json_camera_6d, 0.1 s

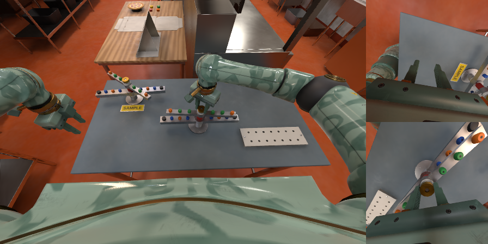R 84 -61 574, 0 51 86, -81 -50 30, 33. L -404 15 490, 2 51 86, -4 -86 51, 39. Base. Camera 617, 0 -51 -86
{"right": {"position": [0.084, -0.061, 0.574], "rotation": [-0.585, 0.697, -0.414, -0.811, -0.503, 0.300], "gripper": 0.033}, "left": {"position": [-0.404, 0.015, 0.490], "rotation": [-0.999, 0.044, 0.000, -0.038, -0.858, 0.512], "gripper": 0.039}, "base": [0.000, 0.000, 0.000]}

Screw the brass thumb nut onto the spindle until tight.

{"right": {"position": [0.083, -0.062, 0.574], "rotation": [-0.601, 0.687, -0.409, -0.799, -0.516, 0.309], "gripper": 0.000}, "left": {"position": [-0.405, 0.015, 0.491], "rotation": [-0.999, 0.044, 0.001, -0.038, -0.858, 0.512], "gripper": 0.039}, "base": [0.000, 0.000, 0.000]}
